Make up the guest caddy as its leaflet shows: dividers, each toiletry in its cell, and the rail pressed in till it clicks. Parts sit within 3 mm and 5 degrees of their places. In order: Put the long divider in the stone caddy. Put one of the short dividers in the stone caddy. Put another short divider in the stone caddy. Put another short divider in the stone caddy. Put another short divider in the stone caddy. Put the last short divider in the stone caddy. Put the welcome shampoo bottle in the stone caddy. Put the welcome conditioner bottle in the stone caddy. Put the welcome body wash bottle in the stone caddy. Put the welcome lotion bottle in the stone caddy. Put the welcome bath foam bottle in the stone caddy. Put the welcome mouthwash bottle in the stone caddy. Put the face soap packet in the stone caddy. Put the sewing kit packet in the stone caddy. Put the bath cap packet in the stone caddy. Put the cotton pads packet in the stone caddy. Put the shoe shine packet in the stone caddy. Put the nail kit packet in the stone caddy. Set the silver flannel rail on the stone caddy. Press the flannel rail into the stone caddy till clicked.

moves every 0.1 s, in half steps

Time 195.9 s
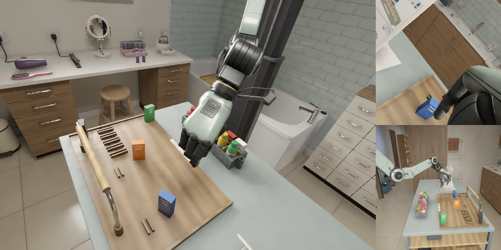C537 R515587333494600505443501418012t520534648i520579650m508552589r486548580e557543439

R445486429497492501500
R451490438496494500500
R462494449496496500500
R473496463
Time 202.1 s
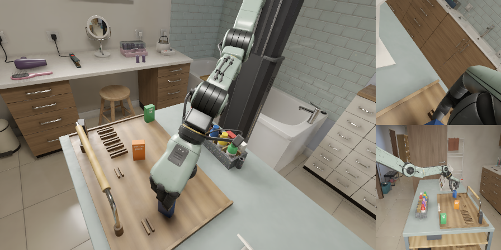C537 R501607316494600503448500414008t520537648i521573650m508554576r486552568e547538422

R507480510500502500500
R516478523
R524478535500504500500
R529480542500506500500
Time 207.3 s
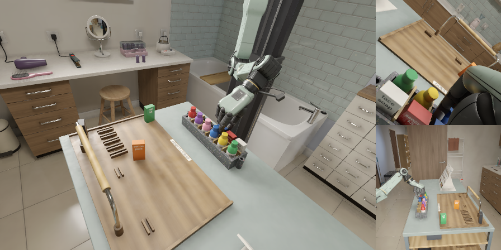C537 R549607394493600506417498444009t520536648i521575650m508554576r486552568e577580492

Rt500499500
Rt500499500i500501500
Rt500499500
hold
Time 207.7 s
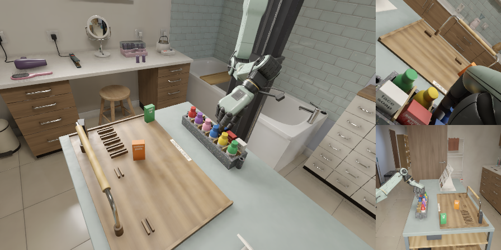C537 R549607394493600506417498444011t520535648i521576650m508554576r486552568e577580492

Ri500501500m500500502r500499502
Rm500498505r500497507
R500496500i500501500m500498509r500497508
R500482500m500499505r500498508
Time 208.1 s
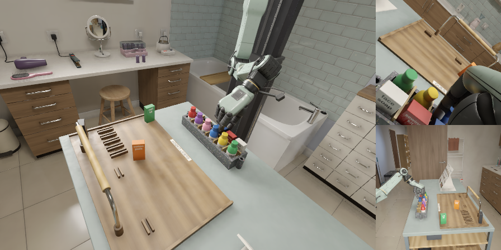C537 R549607394493600506417498444011t520535648i521577650m508552581r487549574e577580492

R498464499500496500500t499499501m500498505r500499505
R486444498502488501500m500499504r500500503
R469430495502482501500r500500502
R450436490500474500500m500500502
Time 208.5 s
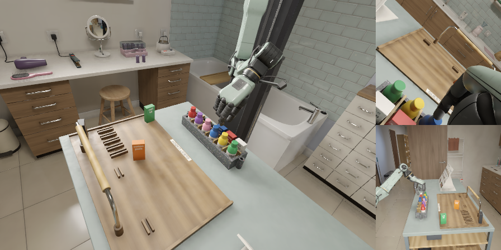C537 R546595393492600506422498437012t519534649i521578650m508551587r487549579e576579488

R432450484502468501500m500501502
R426472479502466501500
R428492476500468500500
R430508475502468501500m499501501
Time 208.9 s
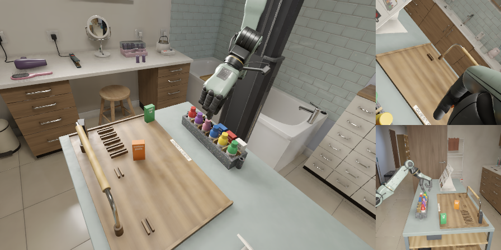C537 R532588389491599505438499421012t519534649i521578650m508552588r487548580e571578482

R433516474501466503500
R433518474499464502500
R433516474499464502500
R433516474499466502500
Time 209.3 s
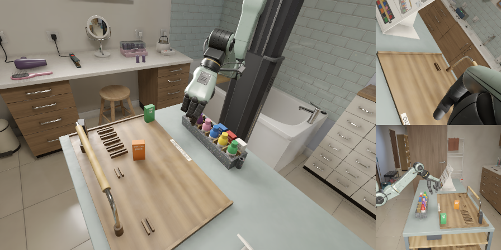C537 R516591383489599504462499408012t519534649i521578650m508552589r487548580e564576476

R433516474500464500500
R431516473500464500500
R429516472499466502500i499500500
R425516472499466502500
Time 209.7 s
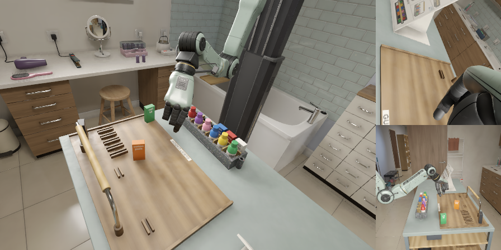C537 R501594377488599501489500401012t519534649i521578650m508552589r487548580e552572468

R419516470499464502500
R417516469499468502500
R421516470500474500500
R437514475500480500500
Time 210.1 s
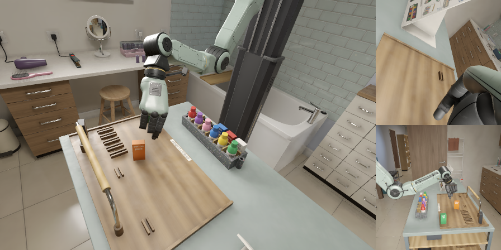C537 R480598369487599498517500401012t519534649i520578650m508552589r487548580e536562459

R457512483499486502500
R479508493
hold
hold
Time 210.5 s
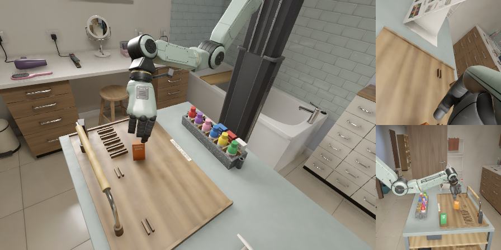C537 R474600367487599497523500403012t519534649i520578650m508552589r487548580e531558456

hold
hold
hold
R501502498
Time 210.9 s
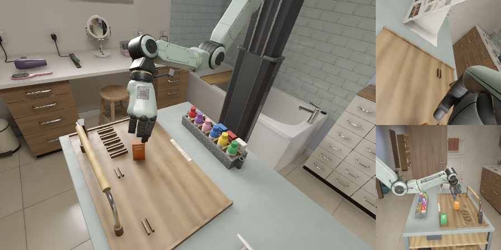C537 R474600367486599497523500403012t519534649i520578650m508552589r487548580e531558456

hold
hold
hold
R498504499t500498500i500502500
R498510499t500496500i499504500
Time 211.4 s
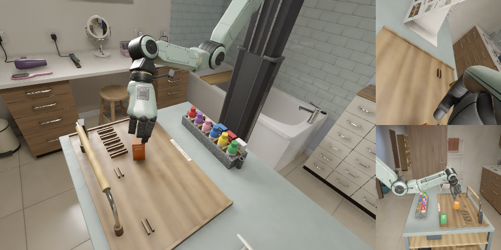C537 R474600367486599497523500403012t519534649i520578650m508552589r487548580e531558456

R500512500
R502516501
R502522501i500501500
R500524500
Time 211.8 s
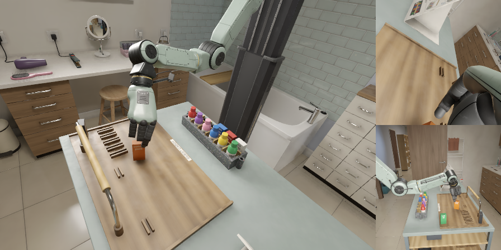C537 R474604367487599497523500403018t519530649i520581650m508553589r487548580e532559456

R500520500
R500512500
R500504500
hold
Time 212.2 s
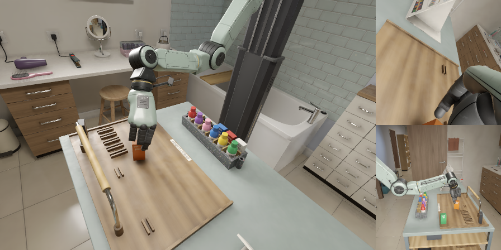C537 R474607367486599497523500403018t519530649i520582650m508553589r487548580e532559456

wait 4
R499498502
hold
hold
hold
Rt500505500i500496500
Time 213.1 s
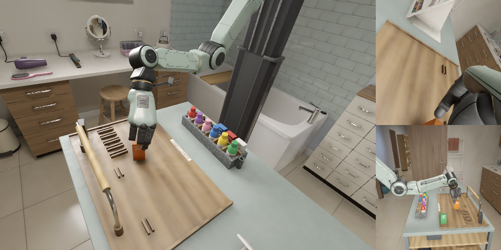C537 R474607367486599497523500403018t519530649i520582650m508553589r487548580e532559456

Rt500507500i500494500
hold
Rt500506500i500494500
Rt500505500i501494500
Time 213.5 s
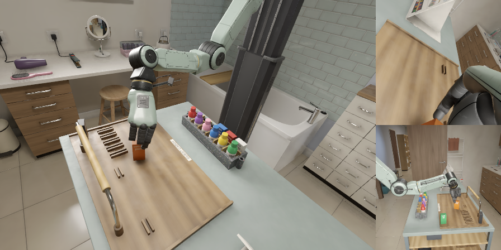C537 R474607367486599497523500403008t519537649i521576651m508552589r487548580e532559456

Rt500502499i500498499
Rt501505498i501495498m500500499r500500499
Rt501509497i501491497m500500496r500500496
Rt501511497i501490497
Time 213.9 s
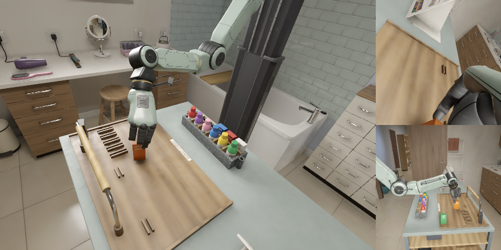C537 R474607367486599497523500403007t519537649i521575650m508553589r487549579e532559456

Rm500500496r500500496
Rm500500496r500500497
Rr500500497
Rm500500496r500501497
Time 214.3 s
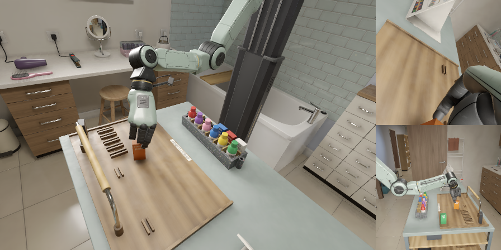C537 R474607367486599497523500403006t519538649i521574650m508553583r487549573e532559456

hold
Rm500500496r500501497
R502494501500502500500
R506482501m500500497r500501497
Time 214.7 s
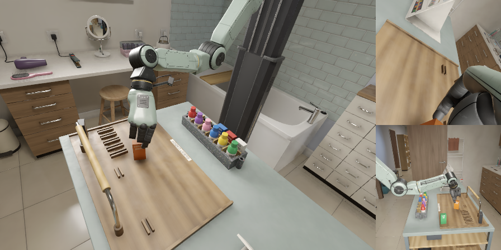C537 R474607367486599497522500402006t519538649i521574650m508553579r486550570e532559457

R518468508500506500500m500501497
R537458519500512500500
R552452530500518500500r500501499
R557450539502522501500
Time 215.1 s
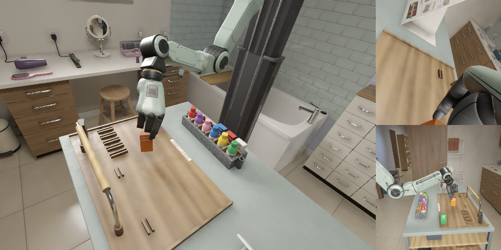C537 R482598371486599497514499401007t519538649i521574650m508554576r486551568e539564461

R559450545502524501500
R558450551500530500500
R556450556501534498500
R554452560503534499500
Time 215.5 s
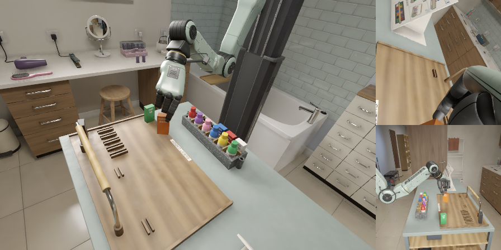C537 R495586382485599500491499400007t519538649i521574650m508554576r486551568e550572469

R552456564503536499500
R552460564503538499500
R551464561503538499500
R557468557504536500500
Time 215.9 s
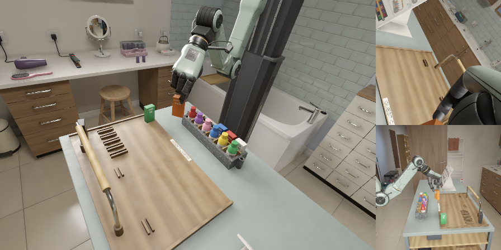C537 R506577396486599504463499407007t519538649i521574650m508554576r486551568e560576477

R563474551504536500500
R569484541502536501500
R577496529502536501500
R583512511503534499500
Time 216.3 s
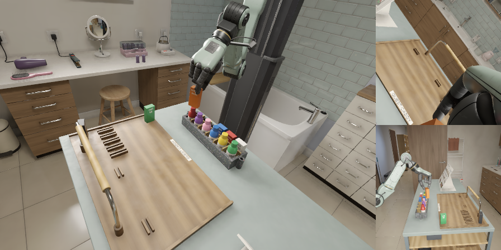C537 R522573406487599509439499421007t519538648i521574650m508554576r486551568e569578482

R583526496503532499500
R576544488503530499500
R565564483503528499500
R544566485503522499500
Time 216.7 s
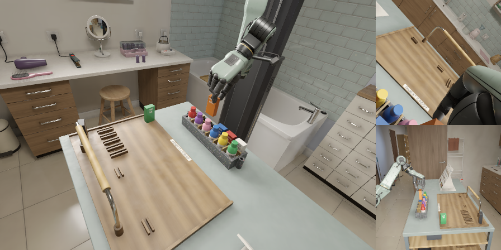C537 R539583404490599513422500437007t519538649i521574650m508554576r486551568e575579486

R521554492500514500500
R508534497
R503514499
R500502500501500498500
